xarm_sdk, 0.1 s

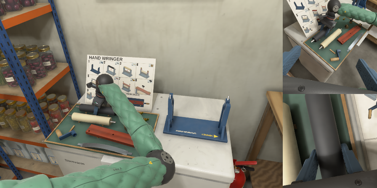R 814 -367 28, 13 35 -93, 94 -35 0, 43. L 693 -11 382, 18 -79 -59, -98 -19 -4, 110. Base. Camera -76 -567 735, 82 -5 -58, -10 -99 -6
right.set_servo_cartesian([814.3, -367.3, 28.3, -179.9, -22.2, 69.2])
right.set_gripper_position(336)
left.set_servo_cartesian([693.2, -11.0, 382.3, -176.0, -53.5, -82.2])
left.set_gripper_position(850)
base.move(0.0, 0.0, 0.0)

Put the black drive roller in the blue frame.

right.set_servo_cartesian([812.7, -372.0, 61.1, -180.0, -22.2, 69.3])
right.set_gripper_position(259)
left.set_servo_cartesian([693.8, -11.1, 382.0, -175.9, -53.6, -82.2])
